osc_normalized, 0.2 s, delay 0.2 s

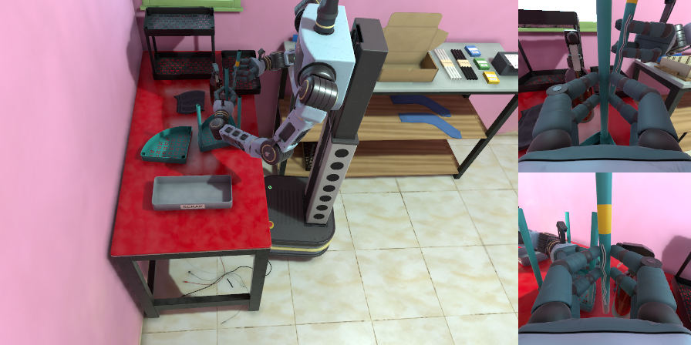R 341 -219 213, 81 58 5, 57 -81 13, 8, tips 18 -11 130, 19 13 130, -19 13 130, -19 -11 130. L 380 -157 151, -6 -100 0, -100 6 -1, 11, tips 19 13 130, 19 -14 131, -19 -14 131, -19 13 131. Base. Camera 269 1124 1266, -3 -61 -79, -100 -3 6

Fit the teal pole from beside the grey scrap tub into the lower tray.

[0.000, 0.000, 0.000, 0.000, 0.000, 0.000, 1.00, 0.000, 0.000, 0.000, 0.000, 0.000, 0.000, 0.000, 0.000, 0.000, 0.000, 0.000, 0.000, 0.002, 0.011, -0.003, 0.000, 0.000, 0.000, 0.40, 0.000, 0.026, 0.003, 0.000, -0.019, 0.000, 0.000, -0.020, 0.000, 0.000, 0.022, 0.000, 0.000, 0.000, 0.000]
